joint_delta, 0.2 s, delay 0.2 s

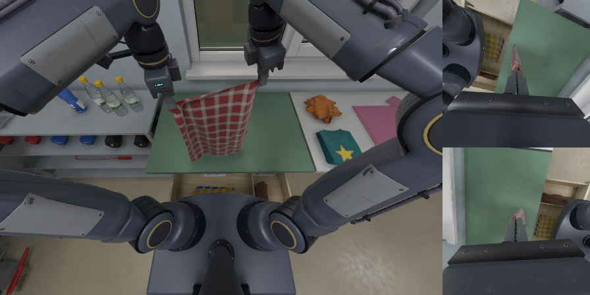R joints -29 17 13 74 -34 102 -68, 419 -119 1208, 16 -20 -97, -96 -26 -11, 2. L joints -28 4 6 87 -19 98 -42, 351 140 1183, 3 1 -100, 97 26 3, 2. Torso joints 484. Base. Head 0 60. Camera 38 0 1481, 50 0 -87, 0 -100 0

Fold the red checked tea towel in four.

R508499498527502474507498 L505498497528495470500498 B500500500
